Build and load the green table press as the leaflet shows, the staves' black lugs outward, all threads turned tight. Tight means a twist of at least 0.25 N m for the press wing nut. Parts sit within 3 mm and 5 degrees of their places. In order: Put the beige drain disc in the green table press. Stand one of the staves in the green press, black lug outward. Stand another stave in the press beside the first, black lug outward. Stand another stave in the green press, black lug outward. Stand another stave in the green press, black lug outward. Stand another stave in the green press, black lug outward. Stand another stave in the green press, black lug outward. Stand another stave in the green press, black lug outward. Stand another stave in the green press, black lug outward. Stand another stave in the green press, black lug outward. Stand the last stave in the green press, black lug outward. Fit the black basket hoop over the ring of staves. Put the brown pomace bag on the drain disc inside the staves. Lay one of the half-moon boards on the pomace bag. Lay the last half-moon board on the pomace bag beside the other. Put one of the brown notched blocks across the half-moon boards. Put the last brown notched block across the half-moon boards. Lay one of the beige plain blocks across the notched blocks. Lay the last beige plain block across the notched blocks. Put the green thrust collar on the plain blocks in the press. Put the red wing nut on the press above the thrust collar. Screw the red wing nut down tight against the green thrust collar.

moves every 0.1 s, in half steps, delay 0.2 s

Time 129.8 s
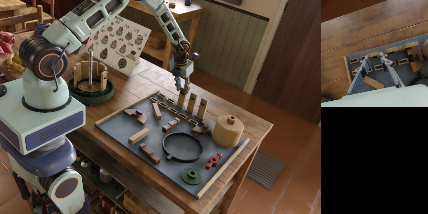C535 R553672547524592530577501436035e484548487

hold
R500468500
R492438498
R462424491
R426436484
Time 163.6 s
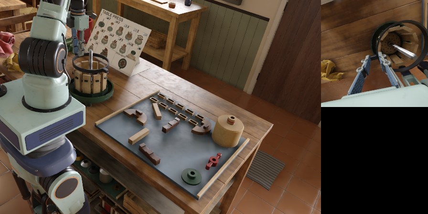C535 R418654575499600502577502436029e430534502

hold
R500502500497500501500
R501506503498502504500
R501510503
R499512502
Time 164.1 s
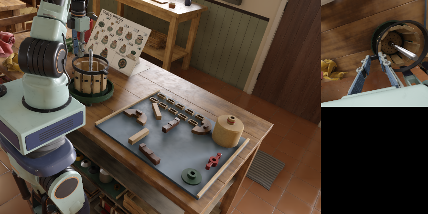C535 R418655575497600502577504436029e431534502

R497514501
R497516501
R500518500
R501518498
hold
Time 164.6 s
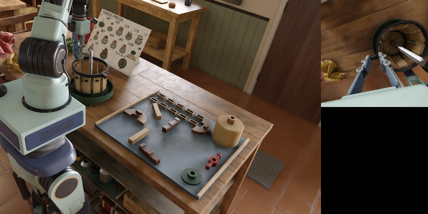C535 R418659576495600502576505435029e432536504

R501502498498500499500
hold
hold
R500500500500500500510
R500498500500500500509
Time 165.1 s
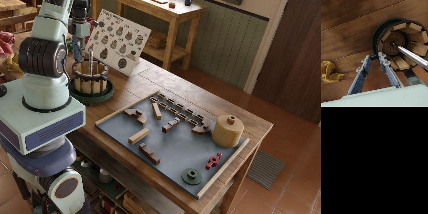C535 R418662576495600502576506435029e432537505

hold
hold
R500498500
R501476498
R501450498
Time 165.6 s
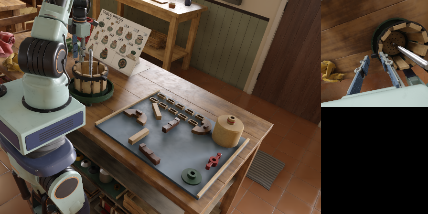C535 R418661576495600503576506435038e432537505

R501438498
R503444499
R503466499
hold
hold
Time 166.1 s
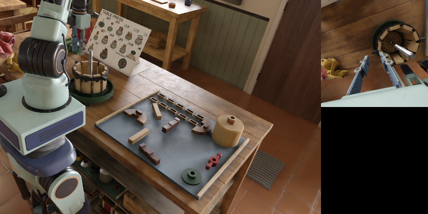C535 R418650575495600503576506436038e432532500

hold
R534502507501506498522
R572504511504510495500
R607504516504514495500
R624504517505518494500
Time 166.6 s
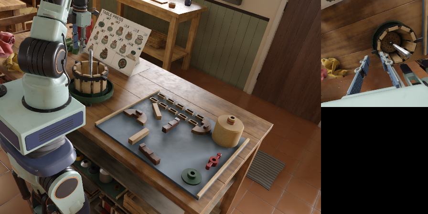C535 R421649576495600503575505434039e433532499

R634506515506520492500
R635506509506520492500
R637504499504520491500
R636504485503520493500
R631502472503518493500
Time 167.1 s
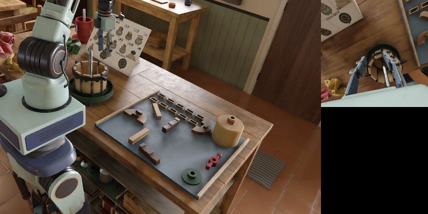C535 R454650580502600508564505423060e443534500

R631502459504518491500
R623502447504516491500
R622502435503516493500
R617500428503516493500
R611498425503514493500
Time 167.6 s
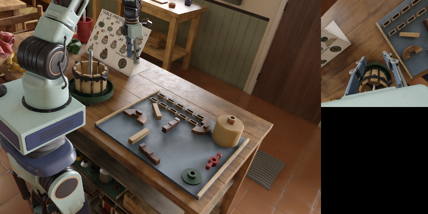C535 R493651570511599510549503413060e456533494

R611500421502514492500
R613500422501514494500
R610500423501514494500
R610500423501514494500
R611500421502514492500
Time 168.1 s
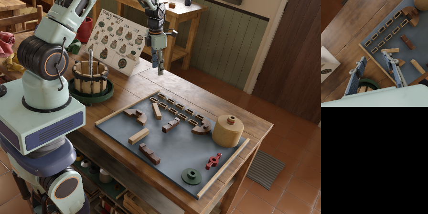C535 R521651551518598510538503408060e463531487

R613500422502514492500
R613500422499514493500
R611500421499514493500
R613498422502516492500
R610500423502516492500
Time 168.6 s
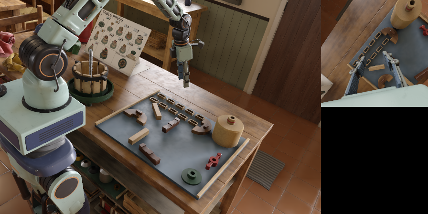C535 R552651530525597508526502403060e475534480

R613500422500514491500
R611504421500514491500
R608510422500518491500
R604518427501522489500
R582530445499522488500
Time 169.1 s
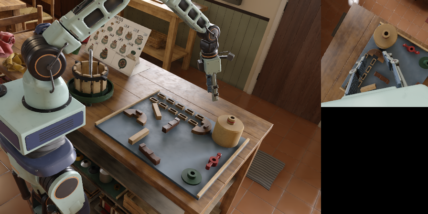C535 R582651509532595504512501401060e489543474

R552538464499520488500
R523526484
R506508496500504496500
hold
R498500504
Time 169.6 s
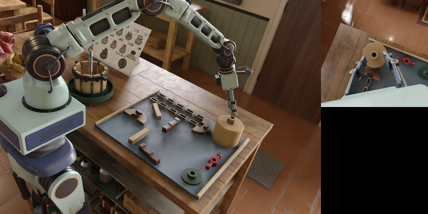C535 R601659496539592498495500400060e498554474

hold
hold
R506520501
R512540503
R515552505
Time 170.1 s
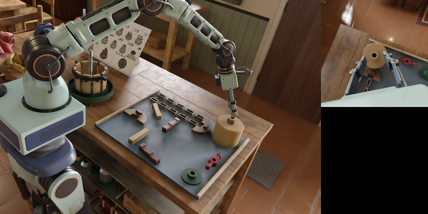C535 R601658496540592498495500400060e497554474

R516546503
R513538500
R511528501
R506514501
hold
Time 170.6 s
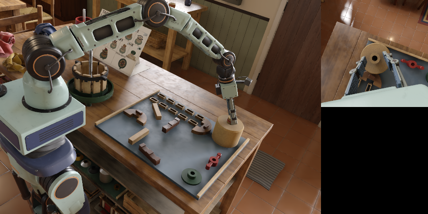C535 R604670496540592498495500400060e502564475

hold
R498500499500500500460
R500502500500500500460
R500500500500500500460
R500500500500500500460
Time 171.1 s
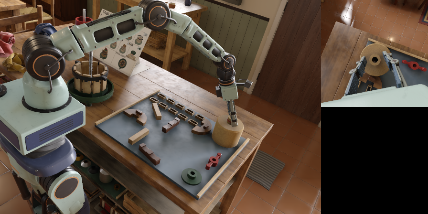C535 R605671496540592498495500400060e503566475

R500500500500500500461
hold
hold
hold
hold
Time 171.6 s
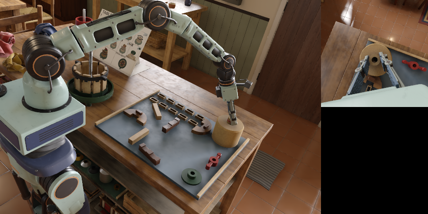C535 R605672496540592498495500400035e503566475

hold
R499472502
R491444505
R459420517501500498500
R417420528
R394426539
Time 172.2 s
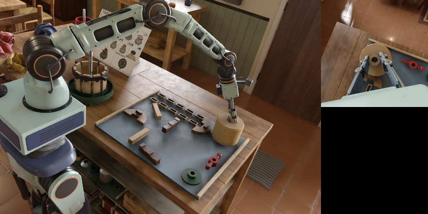C535 R604665497540592498495500400035e499558476

R388432543499502502500
R386436542499504502500
R386436542
R384436542
R387438541500502500500
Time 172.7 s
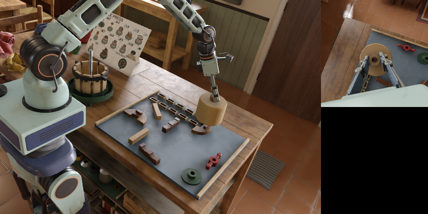C535 R575647508540591497494500400035e475534481

R386436542502504501500
R386436542
R386438542499502502500e425458477
R386442542
R383446543500504500500
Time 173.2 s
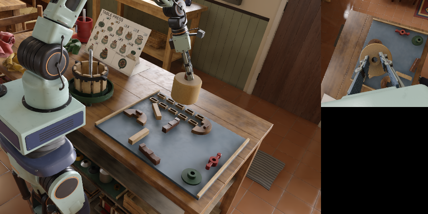C535 R548633518540591497492501400035e455523480

R381452544
R381456544
R383460545500502500500
R380466546502504501500
R377470547
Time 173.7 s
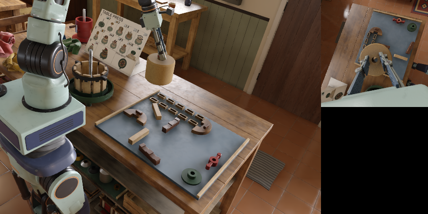C535 R516620529540591496490500400035e437515472

R378472545500502500500
R377474547500502500500
R376476549
R377478547500502500500
R377478547
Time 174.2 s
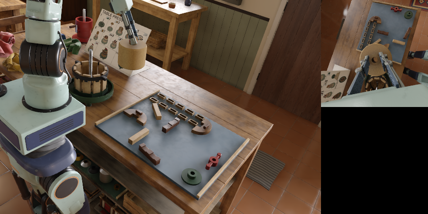C535 R483612542540591495487500401035e428513468

R377480547502502501500
R376478549502502501500
R385482544500502500500
R412498534502502501500
R447512520
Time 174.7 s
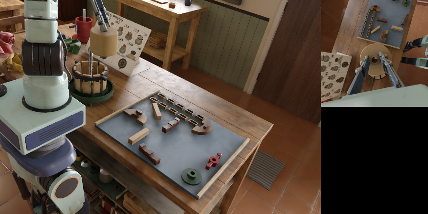C535 R450607554540592494485500401035e420515474

R476510509
hold
hold
hold
hold
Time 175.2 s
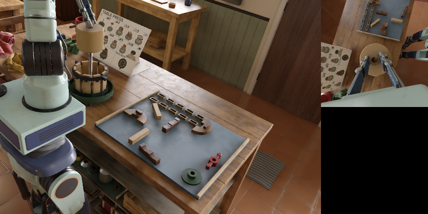C535 R436609560539592495485501401035e415518479

R504516502498500499500
R506534505496500498500
R505532504
R501516503
R499510497
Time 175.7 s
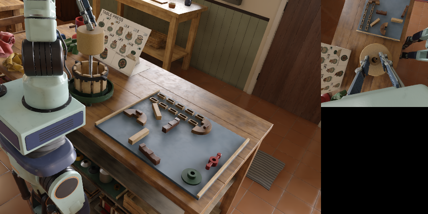C535 R437613560540591493485499401035e415519481

R499510497
R498508499
hold
hold
R500494500
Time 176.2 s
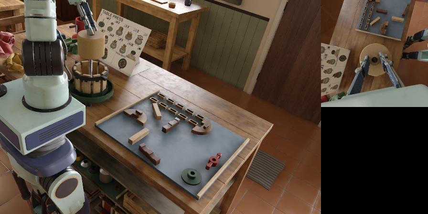C535 R437618560540591493484499401035e414520483

R500500500
R500524500
R498552499
R500572500
R500580500
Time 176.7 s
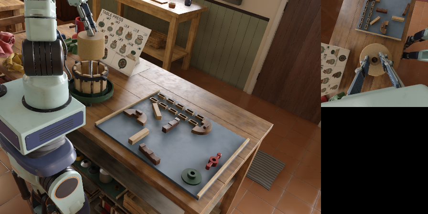C535 R437620560540591493485499401035e414521484

R500584500
R498586499499500502500
R498584499
R499584497
R500572500
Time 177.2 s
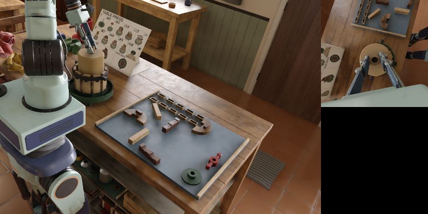C535 R437643561540591493484499401035e411527493

R498554499
R498528499
hold
hold
hold
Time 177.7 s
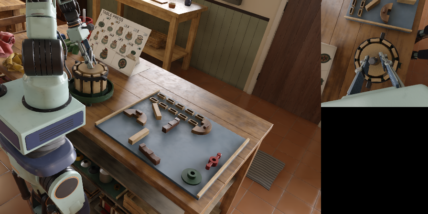C535 R437661560540592493484499401035e409535501

hold
hold
R501502498
R501508498
R501510498
R498508499
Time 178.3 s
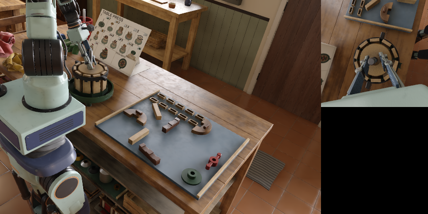C535 R437661560540592493484499401035e409535501

hold
hold
R500502500499500502510
R500502500501500503509
R500500500500500500500
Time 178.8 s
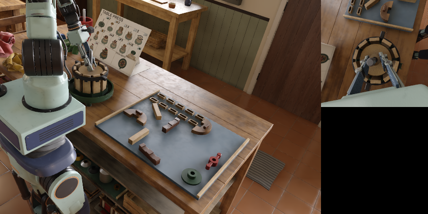C535 R437663560540592493484499401035e408537502

hold
R498496499
R491474500
R483450503
R479438503
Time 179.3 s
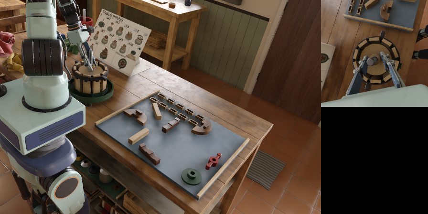C535 R437663560539592493484499401044e409536502

R481444502
R488466503
R495488502
R500500500
hold
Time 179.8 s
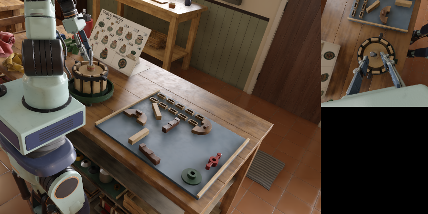C535 R433650561539592493485499401044e409531496

hold
hold
R528496495502490505514
R561492493501478512500
R594488486502466521500
R609490482500458524500
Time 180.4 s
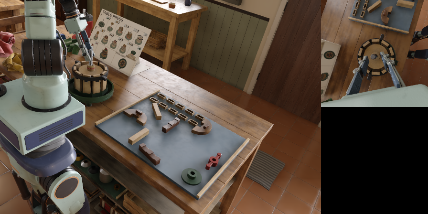C535 R439649560536593496492499400052e413528494

R617498474497456525500
R619508466495454526500
R613524459495454526500
R606536452494456523500
R599550442490458522500
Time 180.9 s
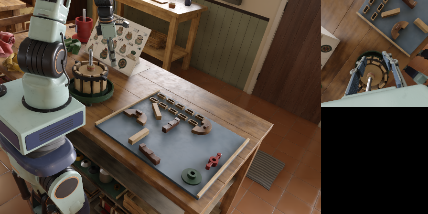C535 R467649554515599504528499404058e435522487

R590560438489460519500
R578568435490464517500
R572574430488464517500
R567576430489466515500
R561574433490470513500
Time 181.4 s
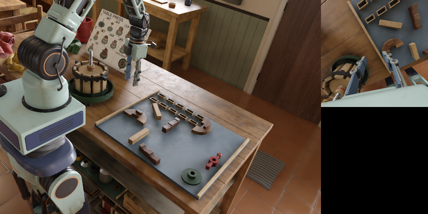C535 R491665538496600497561500421058e462530486

R552562445490476508500
R538544460493482506500
R518522480497490501500
hold
hold
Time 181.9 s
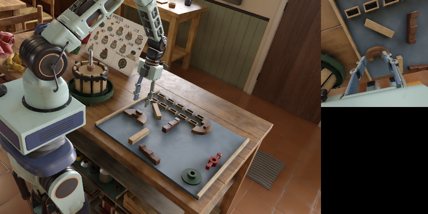C535 R505681523488598487578501437058e480543487

hold
R494526495498502499500
R490552489
R490554489
R493542492
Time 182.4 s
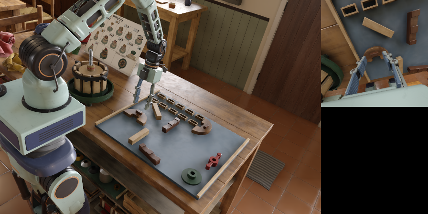C535 R504685522488598486578500437058e481545488

R497522497501502498500
hold
R500500500
R500500500500500500460
R500500500500500500460
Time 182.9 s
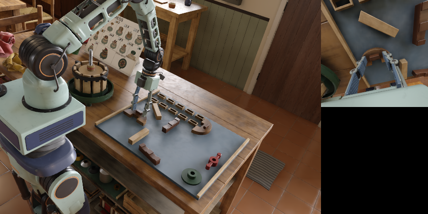C535 R503693521489598486577500436058e482550491

R500500500500500500460
R500500500500500500460
R500500500500500500460
hold
hold
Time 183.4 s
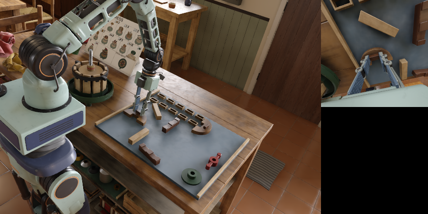C535 R503693521489598486577500436033e482550491

hold
hold
hold
R501470503
R502440510
R507416538e482464481
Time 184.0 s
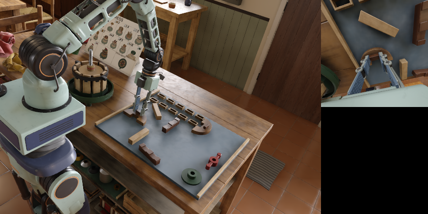C535 R502692521489598486577500436033e482550491

R510412570
R510412593
R501414604
R486420608
R472426610
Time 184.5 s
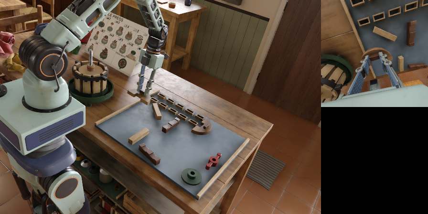C535 R504670537489598486577500436033e477543489

R448438608
R430450604
R412464596
R399474586
R386478571502500501500
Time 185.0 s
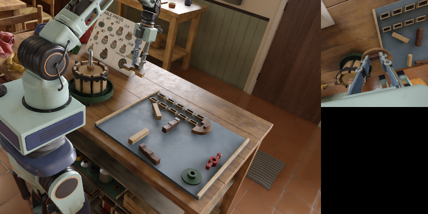C535 R489652568489598486577500436033e467548502

R377476553
R374470521
R375466489502500501500
R391470455
R410484437
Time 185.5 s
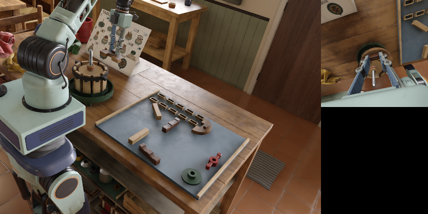C535 R460646578489598486577500436033e454546507

R446518451
R479544479499498502500
R497538497
hold
hold
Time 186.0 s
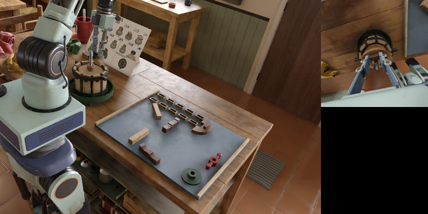C535 R443648568488598487578501437033e446535500

hold
R505506504500502500500
R506512507
R502518505500502500500
R502524501500502500500
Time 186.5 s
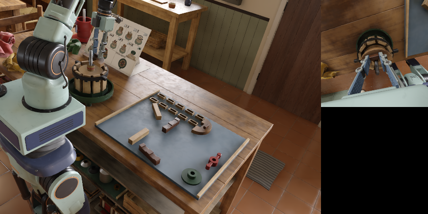C535 R444650568488598487577501436033e447536501

R500534500
R500538500
R500526500
hold
hold
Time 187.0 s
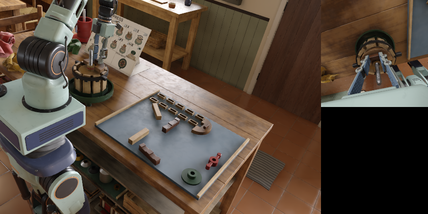C535 R444658569488598487576501436033e448539504

hold
R497500501498500499500
R496504500496498500500
R498508499
R500508500
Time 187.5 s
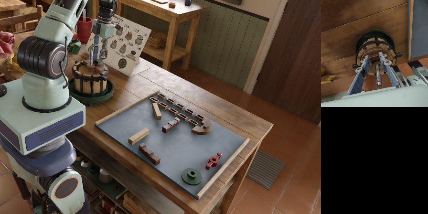C535 R444658569488598486577500436033e448540504

R500504500
hold
hold
R500502500500500500510
R500502500500500500509
hold
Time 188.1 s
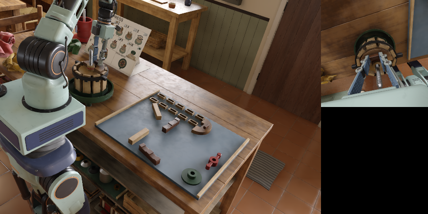C535 R444659569488598485577500436033e448541505

hold
R502484501
R503456503
R506438507
R506434507
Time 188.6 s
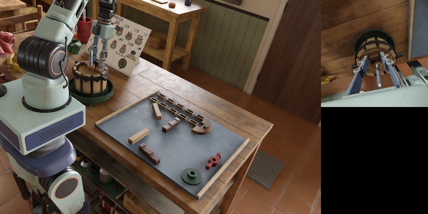C535 R444659569488598485577500436042e448541505

R505452504
R503478503
hold
hold
hold
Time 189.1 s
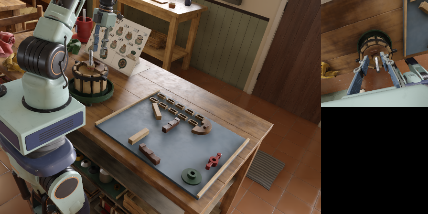C535 R445645570488598486577500436042e447537502

R531508486500490500516
R566518471500478500500e537498486
R598526455500470500500
R617530446500462500500
R622532444500458500500
